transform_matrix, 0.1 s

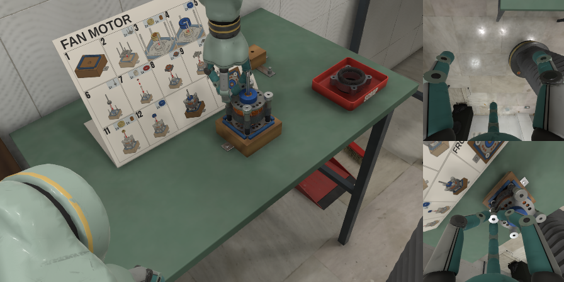R 617 -263 127, 1 0 -100, -96 29 -1, 15, tips 0 -15 146, 14 8 146, -13 8 146. L 539 290 231, 0 0 -100, 0 -100 0, 142, tips 0 82 147, 71 -41 147, -71 -41 147. Base. Camera 377 362 676, 29 -63 -72, -93 -35 -7
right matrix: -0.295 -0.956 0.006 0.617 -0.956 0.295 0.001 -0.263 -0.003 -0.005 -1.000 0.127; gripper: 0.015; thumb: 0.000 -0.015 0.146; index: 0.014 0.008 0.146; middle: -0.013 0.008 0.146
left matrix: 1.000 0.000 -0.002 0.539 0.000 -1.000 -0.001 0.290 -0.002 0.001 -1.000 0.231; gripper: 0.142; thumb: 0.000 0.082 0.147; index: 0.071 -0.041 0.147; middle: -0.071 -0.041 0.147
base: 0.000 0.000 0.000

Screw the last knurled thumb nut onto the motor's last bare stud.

right matrix: -0.202 -0.979 0.005 0.617 -0.979 0.202 0.001 -0.263 -0.002 -0.004 -1.000 0.127; gripper: 0.018; thumb: 0.000 -0.017 0.146; index: 0.016 0.009 0.146; middle: -0.014 0.010 0.146
left matrix: 1.000 0.000 -0.001 0.539 0.000 -1.000 -0.001 0.290 -0.001 0.001 -1.000 0.231
